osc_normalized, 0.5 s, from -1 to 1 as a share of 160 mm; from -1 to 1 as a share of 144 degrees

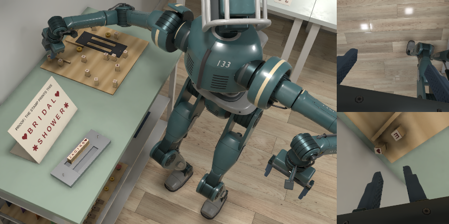R 281 -693 121, 4 -38 -93, 25 90 -36, 34. L 296 433 302, 0 0 -100, 0 -100 0, 110. Base. Camera 1044 499 1456, -50 -35 -79, -63 78 5

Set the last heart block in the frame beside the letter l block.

[-0.142, -0.199, -0.280, 0.009, -0.022, -0.036, 0.38, 0.000, 0.000, 0.000, 0.000, 0.000, 0.000, -1.00, 0.000, 0.000, 0.000]
